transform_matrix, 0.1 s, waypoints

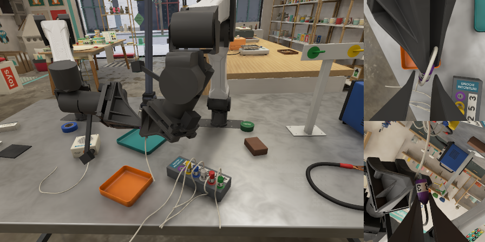R 398 115 967, -6 99 -9, -70 -11 -71, 13. L 411 137 960, 4 -47 -88, -80 51 -31, 24. Camera 787 292 1188, -87 -17 -46, -17 98 -4
right matrix: 0.713 -0.698 -0.064 0.398 -0.019 -0.111 0.994 0.115 -0.700 -0.708 -0.093 0.967; gripper: 0.013
left matrix: -0.594 -0.804 0.037 0.411 -0.719 0.509 -0.472 0.137 0.361 -0.307 -0.881 0.960; gripper: 0.024

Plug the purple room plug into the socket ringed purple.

right matrix: 0.711 -0.700 -0.066 0.398 -0.018 -0.113 0.993 0.114 -0.702 -0.706 -0.093 0.967; gripper: 0.003
left matrix: -0.591 -0.805 0.041 0.412 -0.724 0.508 -0.467 0.146 0.356 -0.306 -0.883 0.971; gripper: 0.027
